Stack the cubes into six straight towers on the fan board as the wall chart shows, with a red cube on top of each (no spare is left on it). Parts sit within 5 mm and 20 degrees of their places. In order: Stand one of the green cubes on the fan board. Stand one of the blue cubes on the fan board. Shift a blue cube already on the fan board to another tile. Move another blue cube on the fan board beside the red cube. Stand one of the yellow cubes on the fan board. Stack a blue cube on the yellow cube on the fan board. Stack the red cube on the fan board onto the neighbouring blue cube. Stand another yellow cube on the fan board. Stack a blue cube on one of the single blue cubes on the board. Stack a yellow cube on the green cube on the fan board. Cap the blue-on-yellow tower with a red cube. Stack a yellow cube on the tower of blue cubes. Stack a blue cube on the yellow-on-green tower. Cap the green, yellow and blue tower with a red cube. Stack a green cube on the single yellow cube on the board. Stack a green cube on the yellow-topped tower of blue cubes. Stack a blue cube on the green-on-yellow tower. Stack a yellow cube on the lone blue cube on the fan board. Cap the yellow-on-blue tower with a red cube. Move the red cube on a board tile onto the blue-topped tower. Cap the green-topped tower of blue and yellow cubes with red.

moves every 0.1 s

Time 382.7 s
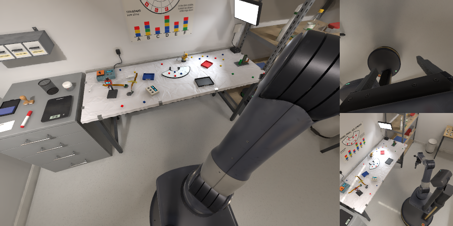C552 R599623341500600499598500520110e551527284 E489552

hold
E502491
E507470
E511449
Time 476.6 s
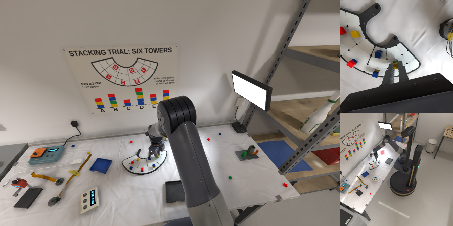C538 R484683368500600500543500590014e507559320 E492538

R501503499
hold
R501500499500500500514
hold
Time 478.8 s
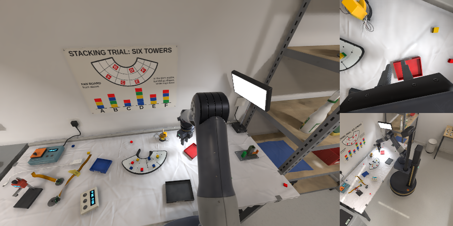C538 R529673387500600500574500567028e533558325 E492538

R549502519500511499500
R548503519501512499500
R547504519501512500500
R548505519500511500500
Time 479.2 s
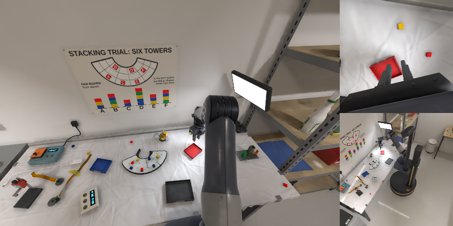C538 R550675396500600500585500553028e544564330 E492538

R548505519500511500500
R545506518500511500500
R539505516501510499500
R529504511501507499500
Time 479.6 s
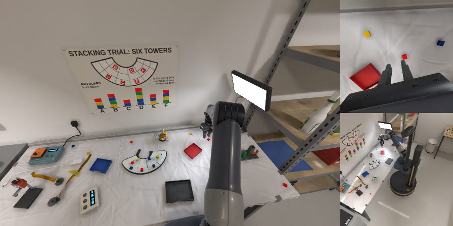C538 R570677404500600500592500538028e554573335 E492538

R518502506500504500500
R508501502500502500500
hold
hold
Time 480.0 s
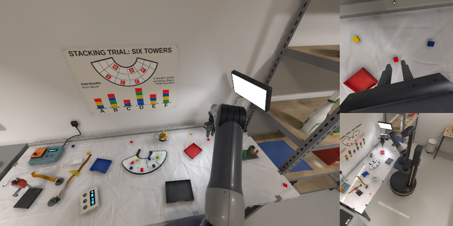C538 R574678406500600500594500535028e556576336 E492538

hold
hold
hold
R499499499
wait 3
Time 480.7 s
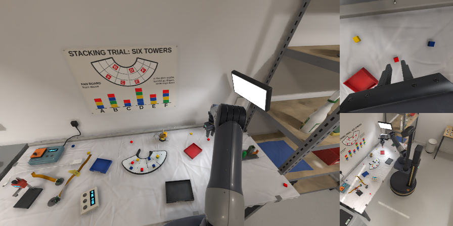C538 R574678406500600500594500535028e556576336 E492538

R499506499
R499512500500499500500
R500517500
R500517499
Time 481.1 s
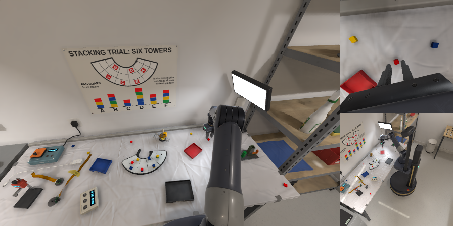C538 R574683406500600500593500536028e556579337 E492538

R500514499
R500509499
R500505499
R500503499
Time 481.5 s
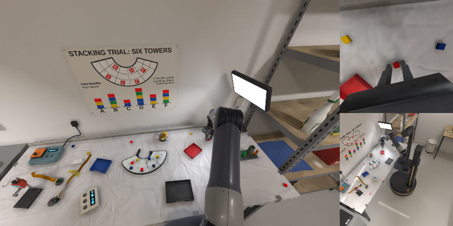C538 R574688406500600500593500536028e557581338 E492538

hold
hold
R500499500500500500472
hold
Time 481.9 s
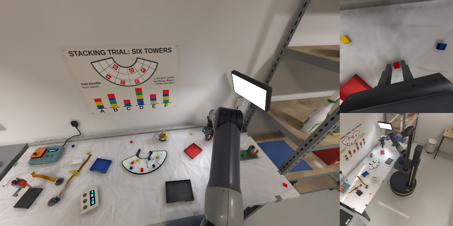C538 R574688406500600500593500536025e557582339 E492538

hold
hold
hold
hold
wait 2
